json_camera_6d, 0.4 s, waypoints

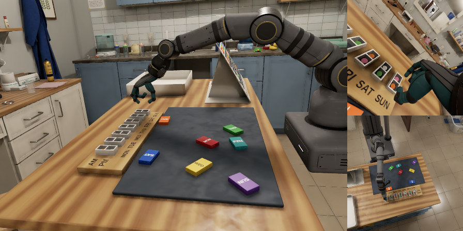R -109 -48 938, 6 94 34, -97 -3 25, 19, tips 14 18 94, 14 63 97, 5 37 67. Base. Camera 332, -6 -94 -34
{"arm": {"position": [-0.109, -0.048, 0.938], "rotation": [-0.242, 0.347, -0.906, -0.968, -0.027, 0.248], "gripper": 0.019, "thumb": [0.014, 0.018, 0.094], "index": [0.014, 0.063, 0.097], "middle": [0.005, 0.037, 0.067]}, "base": [0.000, 0.000, 0.000]}

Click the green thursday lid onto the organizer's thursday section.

{"arm": {"position": [-0.109, -0.048, 0.938], "rotation": [-0.242, 0.347, -0.906, -0.968, -0.027, 0.248], "gripper": 0.080, "thumb": [0.012, -0.009, 0.103], "index": [0.020, 0.088, 0.104], "middle": [0.005, 0.089, 0.106]}, "base": [0.000, 0.000, 0.000]}
